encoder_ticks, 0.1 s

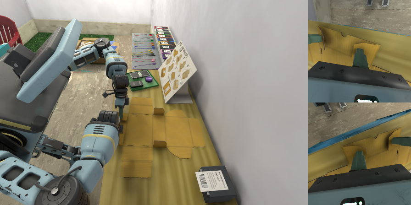R joints 137 33 -102 118 -80 63 -92, 437 -48 888, 3 31 -95, 9 94 31, 0. L joints 138 40 -106 115 -73 61 -117, 453 93 875, -4 -34 -94, 9 93 -35, 0. Torso joints 327. Base. Camera 533 -545 1582, 12 72 -68, 99 -10 7
3608,2429,889,3392,1139,2763,1001,0,3615,2505,837,3358,1223,2744,722,0,327,0,0,2048

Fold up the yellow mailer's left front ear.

3666,2430,914,3354,1218,2863,959,0,3644,2506,847,3359,1239,2783,727,0,327,0,0,2048
